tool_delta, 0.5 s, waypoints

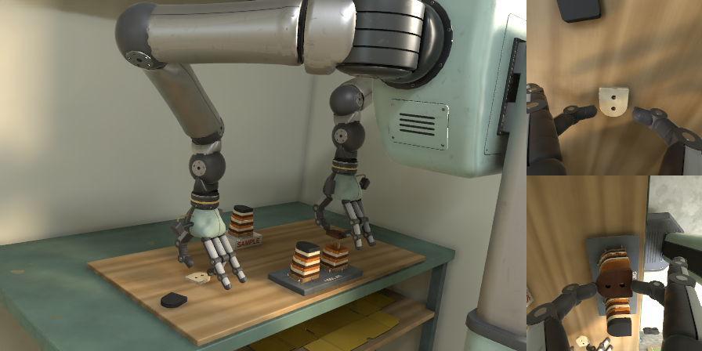R 208 332 1130, 1 100 0, 71 -1 -70, 42, tips 0 -31 130, 23 84 143, 0 29 131, -23 78 145. L -97 413 1016, 1 100 1, -80 0 59, 44, tips 0 32 129, 23 -98 133, 0 -29 130, -23 -100 132. Base. Camera 444, 2 18 98, 100 -10 0

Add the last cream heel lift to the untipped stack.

R497501500500500502485t500511495i500506496m500483493r500500500 L499500504500500500500t500500500i500495495m500500500r500496496 B500500500
